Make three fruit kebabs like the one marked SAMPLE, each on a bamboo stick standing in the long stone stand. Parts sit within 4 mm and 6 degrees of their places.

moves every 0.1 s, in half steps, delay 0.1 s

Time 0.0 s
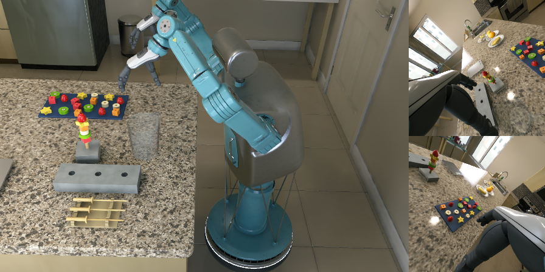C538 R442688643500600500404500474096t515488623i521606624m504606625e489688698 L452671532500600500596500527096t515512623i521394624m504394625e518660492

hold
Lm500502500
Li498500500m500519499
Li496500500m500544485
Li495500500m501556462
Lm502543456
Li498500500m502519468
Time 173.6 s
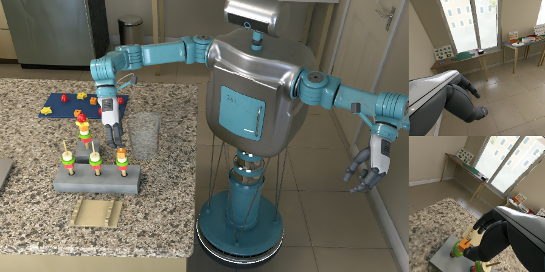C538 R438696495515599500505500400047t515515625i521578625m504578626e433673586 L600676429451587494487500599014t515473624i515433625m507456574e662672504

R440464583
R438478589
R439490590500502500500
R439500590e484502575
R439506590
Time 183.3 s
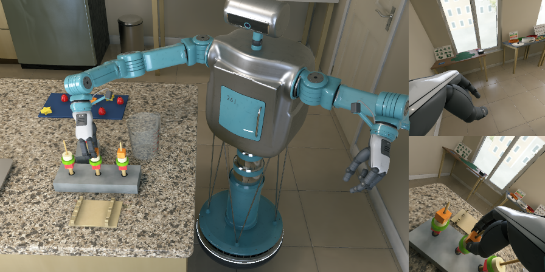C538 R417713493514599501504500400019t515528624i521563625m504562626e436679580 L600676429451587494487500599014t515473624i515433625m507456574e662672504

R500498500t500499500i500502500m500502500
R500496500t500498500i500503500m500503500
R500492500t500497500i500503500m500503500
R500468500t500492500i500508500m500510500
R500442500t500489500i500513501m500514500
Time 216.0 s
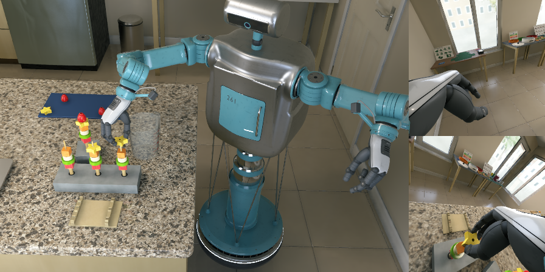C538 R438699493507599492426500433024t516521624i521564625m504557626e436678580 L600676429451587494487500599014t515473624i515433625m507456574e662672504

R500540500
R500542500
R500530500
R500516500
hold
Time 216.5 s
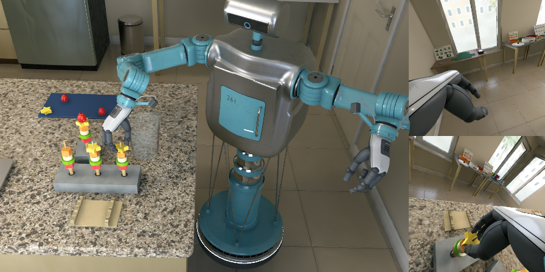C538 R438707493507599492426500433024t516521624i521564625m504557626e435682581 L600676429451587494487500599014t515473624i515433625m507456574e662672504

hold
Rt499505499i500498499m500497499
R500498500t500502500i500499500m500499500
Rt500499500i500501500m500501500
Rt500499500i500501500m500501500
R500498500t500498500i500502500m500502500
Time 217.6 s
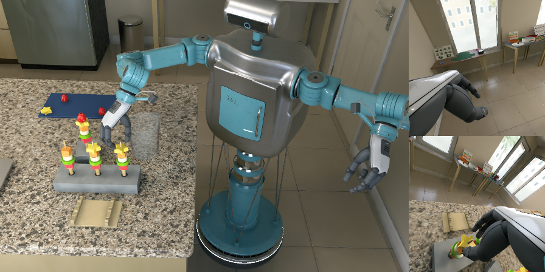C538 R437700493507599492425500433039t516515625i521572625m504567626e435678581 L600676429451587494487500599014t515473624i515433625m507456574e662672504

R443446569500524500500t499497500m500509500
R433464582500530500500t500502500
R429478588500532500500t500503500m500501500
R427486588500532500500
R427492588502532499500e481496572
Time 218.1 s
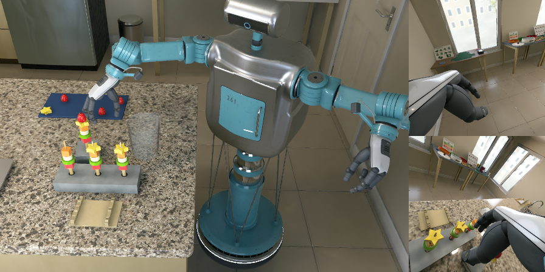C538 R423688511505599490413499451059t515509625i521583625m504583625e431673592 L600676429451587494487500599014t515473624i515433625m507456574e662672504

R427498588502532499500
R427502588500532500500
R428506590500532500500
R428508590502532499500
R427510588503532501500
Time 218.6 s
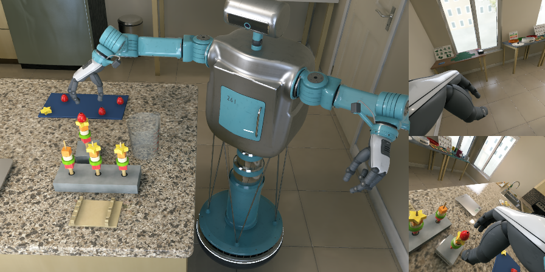C538 R404687535502599488402500478058t515510625i521583625m504583625e427674610 L600676429451587494487500599014t515473624i515433625m507456574e662672504

R427512588501532502500
R427514588500532500500e503500557
R429518588500532500500
R429520588500532500500
R428524586500530500500
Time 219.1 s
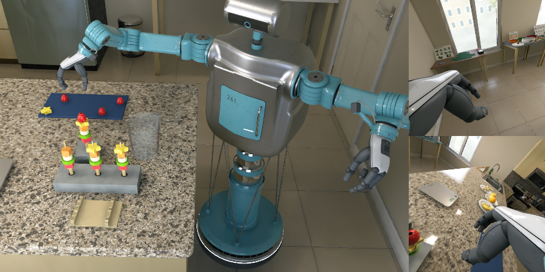C538 R386690558499599489400500507058t515510625i521583625m504583625e427675626 L600676429450587493487500599014t515473624i515433625m507456574e663671504

R428524586502530499500
R430528585503532501500
R430530585501532502500
R430534585501530502500
R432536584500530500500
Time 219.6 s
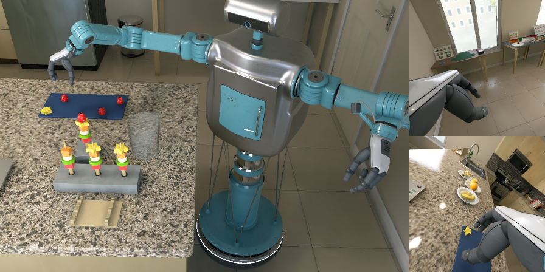C538 R367697581496599490406500535058t515510625i521583625m504583625e429677635 L600676429451587494487500599014t515473624i515433625m507456574e663672504

R433540582500530500500
R432546580501530502500
R436552579501528502500
R438560573501526502500
R444572567501524502500e496510484
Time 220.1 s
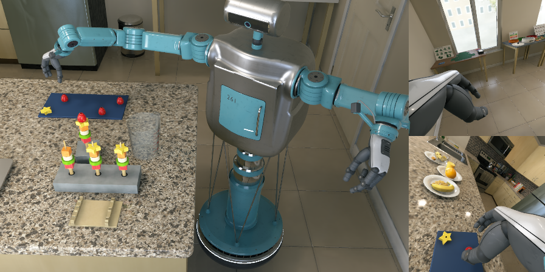C538 R350709603494599491419500558058t515510625i521583625m504583625e429679636 L600676429451587494487500599014t515473624i515433625m507456574e663672504

R453580555501520502500
R469572536501514502500
R483560517500508500500
R494536507
R498514501
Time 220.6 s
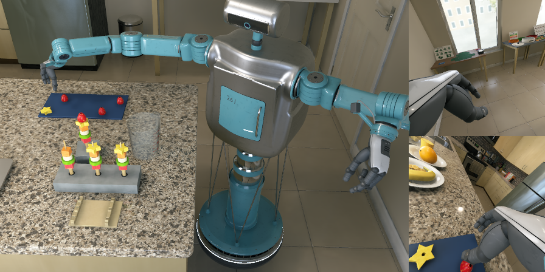C538 R339727615493599493429500570058t515510625i521583625m504583625e428682631 L600676429451587494487500599014t515473624i515433625m507456574e662672504

hold
hold
hold
B501501500
B509505500
B521513502
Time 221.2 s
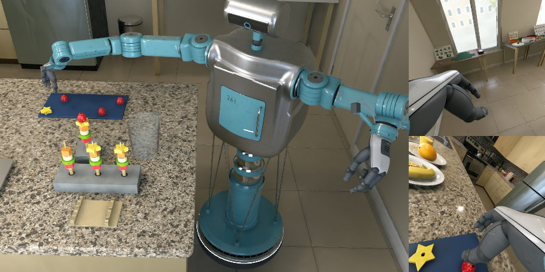C538 R339729616492599492429500571058t515510625i521583625m504583625e428683631 L600676429451587493487500599014t515473624i515433625m507456574e662672503

R500500494 B532520503
B536522503
B530519502
B517511501
hold
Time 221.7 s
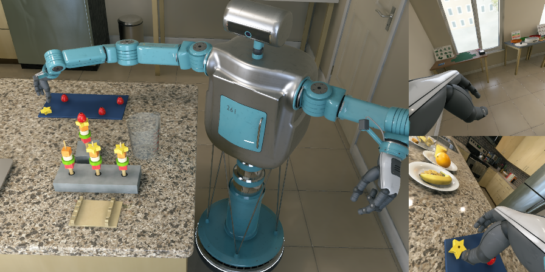C538 R338729595493599493429500570058t515510625i521583625m504583625e427683612 L600676411451587493486499599014t515473624i515433625m507456574e662672487

hold
hold
hold
hold
hold
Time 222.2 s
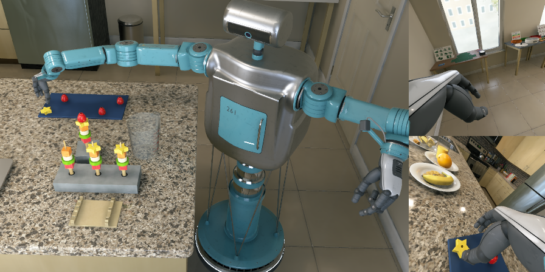C538 R338729595493599492429500570058t515510625i521583625m504583625e427683611 L600676410451587493486500599014t515473624i515433625m507456574e662672485

hold
R500504500
R499508498
R498516501
R498522501
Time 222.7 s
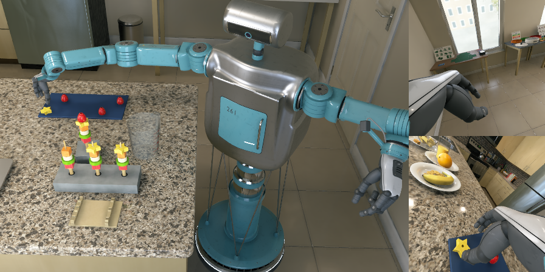C538 R338729594492599492429500570058t515510625i521583625m504583625e427683611 L600676410451587493486500599014t515473624i515433625m507456574e662672485

R500522500
R501514497
R499506498
R500502500
hold
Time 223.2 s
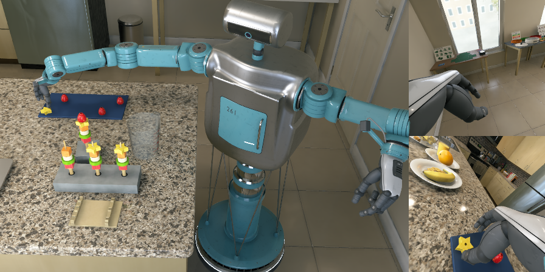C538 R338734594493599492429500570058t515510625i521583625m504583625e427685610 L600676410451587493486500599014t515473624i515433625m507456574e662672485

hold
hold
R499512498t500505500i500495500m500495500
R497524497499500498500
R497534497i500495500m500495500
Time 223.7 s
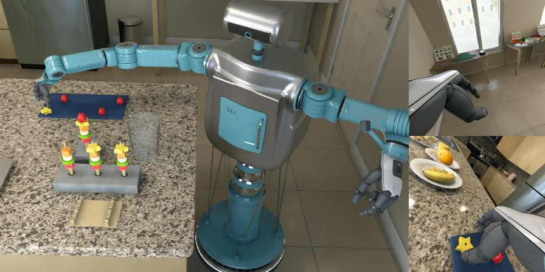C538 R338734594492599492429500570056t516511625i521582625m504582625e427685610 L600676410451587493486500599014t515473624i515433625m507456574e662672485

R497536499t500504500i500495500m500495500
R500530500t499504500i500495500m500495500
R500520500t499504500i500495500m500495500
Rt500504500i500495500m500495500
Rt500505500i500495500m500495500
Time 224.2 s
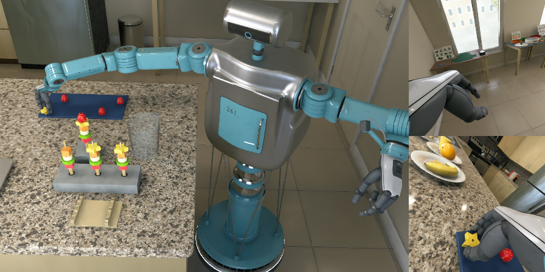C538 R337742594493599492429501570041t515518625i521574625m504574625e427688607 L600676410451587493486500599014t515473624i515433625m507456574e662672485

R500500500t500505500i500495500m500495500
Rt500505500i500495500m500495500
Rt500505500i500495500m500495500
Rt500506500i500495500m500495500
Rt500500499i499500500m500494500
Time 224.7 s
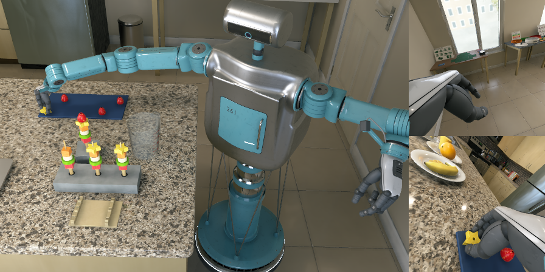C538 R337742594493599492429501570028t515524625i521567626m504566626e427688607 L600676410451587493486500599014t515473624i515433625m507456574e662672485

Rm500494499
Rt500500499i500501499m500493499
Rm500493499
hold
Ri500501500m500494499
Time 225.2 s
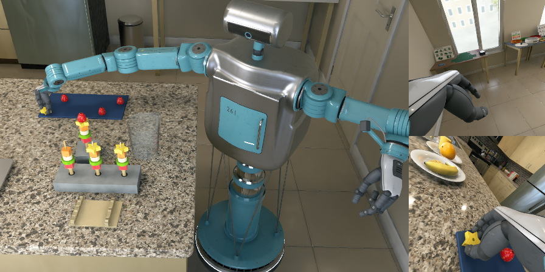C538 R337742594493599492429501570027t515522624i521567625m504560626e427688607 L600676410451587493486500599014t515473624i515433625m507456574e662672485

Rm500494499
R500488500m500498499
R502466499t500507499i500498500
R508448486500494500500t500509498i500496499m500498498
R521442460500484500500
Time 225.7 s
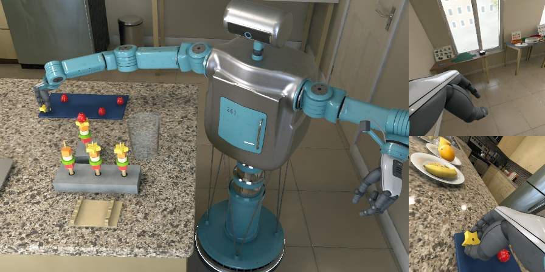C538 R338738594493599492428501570026t516522624i521568625m504559626e427687608 L600676410451587493486500599014t515473624i515433625m507456574e662672485

R534444438500474500500t500507499m500496498
R542446421500466500500
R547450411500462500500t499506499m501495498
R548454408500460500500
R548458408499460498500
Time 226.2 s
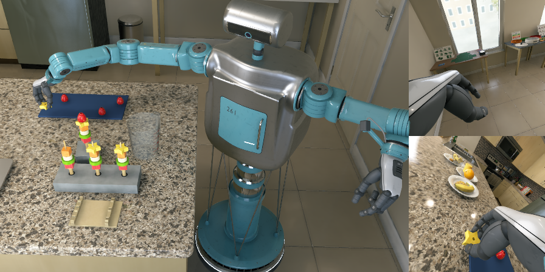C538 R347724575495599491412500548025t516523624i522566625m504560626e428683615 L600676410451587493486500599014t515473624i515433625m507456574e662672485

R548458408499460498500e496486489
R548460408500460500500t499506499m500496499
R548460408500460500500t499505499i499499500
R546464409499462498500
R546464409499462498500
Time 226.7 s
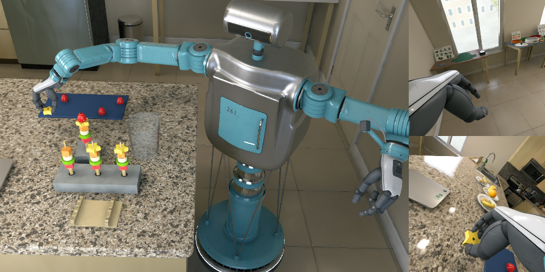C538 R360713551499600490401500514025t516523624i521567625m504560626e427681612 L600676410451587493486500599014t515473624i515433625m507456574e662672485

R547464411498460501500i500498500
R549464410498460501500
R548466408500462500500
R548468408500462500500
R548468408499460498500e500488446
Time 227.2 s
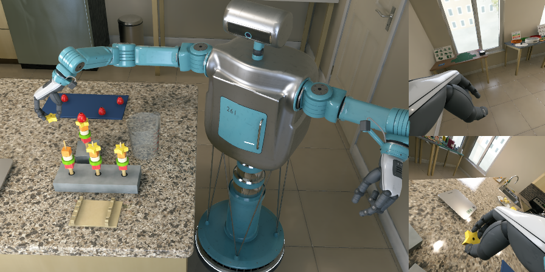C538 R372704527502600490402500479025t516523624i521567625m504560626e426680601 L600676410451587493486500599014t515473624i515433625m507456574e662672485

R546468409499460498500e502482445
R546470409500462500500
R548474408500462500500
R546478414498462501500
R540484422498466501500
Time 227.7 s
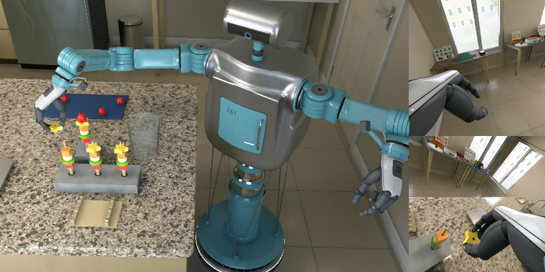C538 R385696503506599492416501446025t516523624i521567625m504560626e426676585 L600676410451587493486500599014t515473624i515433625m507456574e662673485

R531492443498476501500
R517498467500486500500
R506504487
hold
hold
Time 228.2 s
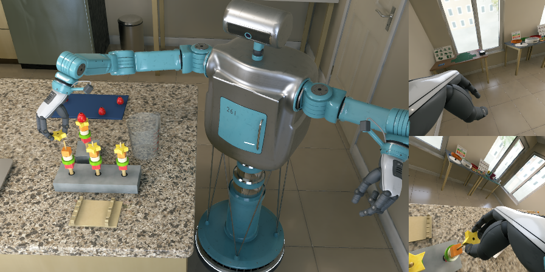C538 R390695492507599493426500433025t516523624i521567625m504560626e428675575 L600676410451587493486500599014t515473624i515433625m507456574e662673485

hold
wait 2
R511502502
R521506505
R517510504497498499500
R509514501
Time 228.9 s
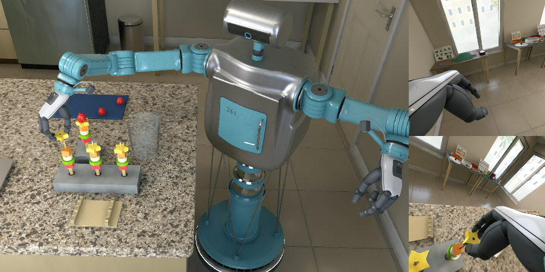C538 R392696493507599493425500433025t516523624i521567625m504560626e428676577 L600676410451587493486500599014t515473624i515433625m507456574e662673485

R503516501t498504499
R500514500
hold
R500502500
hold
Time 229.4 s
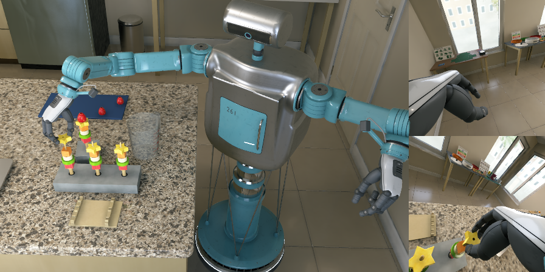C538 R393699493508599491426500433025t515523624i521566625m504559626e427678579 L600676410451587493486500599014t515473624i515433625m507456574e662673485

hold
R500522500
R500540500
R500542500
R500530500
R500516500
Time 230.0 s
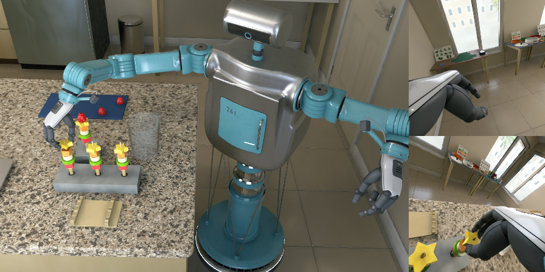C538 R393705493508599491426500433025t515523624i521566625m504559626e427681580 L600676410451587493486500599014t515473624i515433625m507456574e662673485

hold
Rt500505499
hold
hold
Rt500502500i500499500m500498499
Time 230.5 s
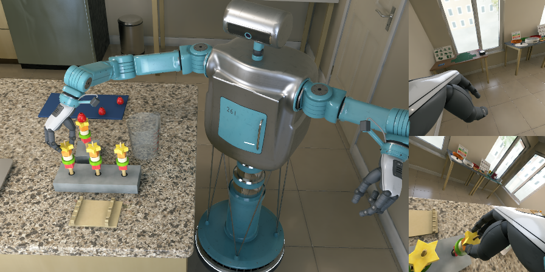C538 R393707493508599491426500433025t515523624i521566625m504559626e427682580 L600676410451587493486500599014t515473624i515433625m507456574e662673485

R500498500t499500500i500499500m500499500
Rt500499500i500501500m500501500
Rt500498500i500502500m500502500
R500498500t500498500i500503500m500503500
R500492500t500497500i500504500m500503500
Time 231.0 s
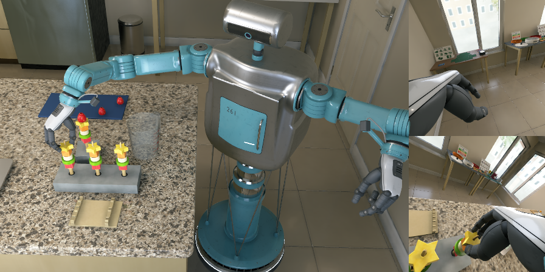C538 R393707493508599491426500433028t515521624i522567625m504561626e427682580 L600676410451587493486500599014t515473624i515433625m507456574e662673485

R500468500t500492500i500510500m501511499
R500442504t500488500i500514500m501519499
R502424527500498500500t500491500i500510500m500518499e497464510
R504422554500496500500t500496500e493464537
R503438585500494500500t500501500m500504500
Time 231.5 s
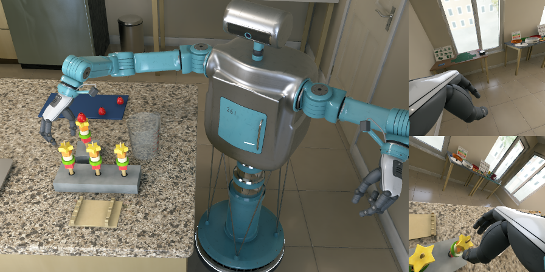C538 R393696495508599491426500432054t515511624i522581625m504578625e427677580 L600676410451587493486500599014t515473624i515433625m507456574e662672485

R503462602500490500500
R502484611499490498500
R503496613501490497500
R504506614501490497500
R504512614499488498500
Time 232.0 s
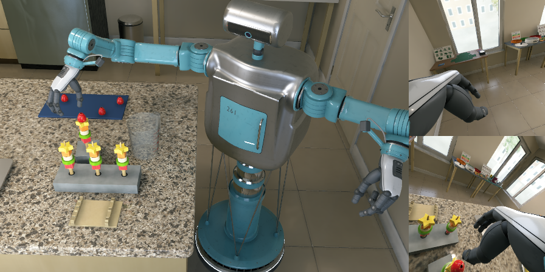C538 R394687521508599491432499427056t515511624i522582625m504582625e426676603 L600676410451587493486500599014t515473624i515433625m507456574e662672485

R504520614499488498500
R503524613501490497500
R504530610501490497500
R505536607499490498500
R505542606499490498500e563480596
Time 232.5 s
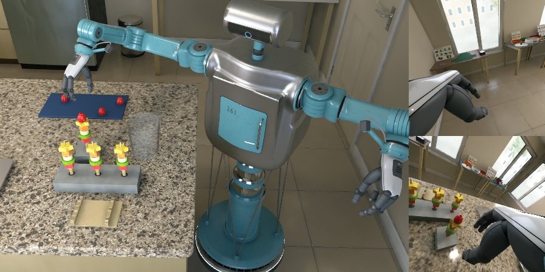C538 R396692550510599492439500421056t515511624i522582625m504582625e434675632 L600676410451587493486500599014t515473624i515433625m507456574e662672486

R502546604499492498500e564488582
R502554598499492498500
R503560595499492498500
R503568591502492499500
R502576583502492499500
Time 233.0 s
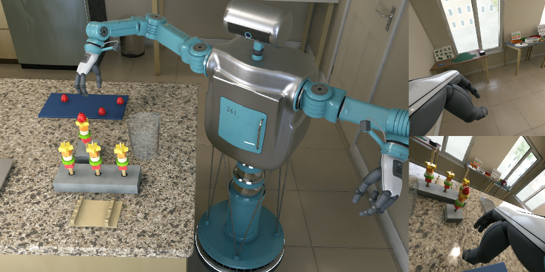C538 R397705577512599492446499416056t515511624i522582625m504582625e451671653 L600676410451587493486500599014t515473624i515433625m507456574e662672485

R502588570500492500500
R501592558500494500500
R500584539
R499570520
R498544507
